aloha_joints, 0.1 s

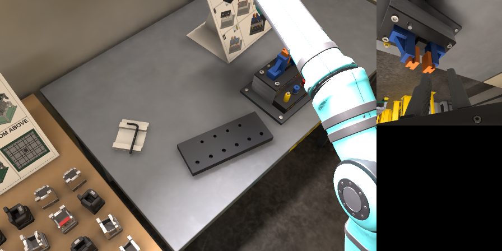R joints 33 24 62 -32 104 105, 653 -529 213, -44 -33 -84, 59 -81 1, 25. Camera 428 200 823, 32 -44 -84, -81 -59 0
[0.583, 0.411, 1.080, -0.561, 1.821, 1.832, 0.22]

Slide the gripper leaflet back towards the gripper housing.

[0.485, 0.452, 1.069, -0.789, 1.786, 1.732, 0.23]
